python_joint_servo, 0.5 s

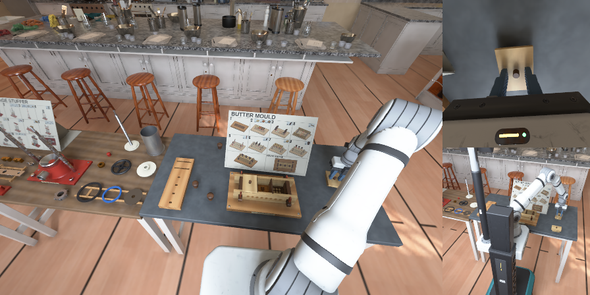R joints 37 51 89 0 40 -27, 540 -360 838, 0 0 -100, -16 -99 0, 30. Torso joints 531. Base. Camera 4 157 1563, 69 6 -72, 8 -100 0
arm.servo_j([0.642, 0.896, 1.555, -0.003, 0.694, -0.477])
arm.gripper.move(0.030)
torso.move(0.531)
base.move(0.000, 0.000, 0.000)

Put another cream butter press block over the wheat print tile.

arm.servo_j([0.642, 0.897, 1.554, -0.003, 0.695, -0.477])
arm.gripper.move(0.000)
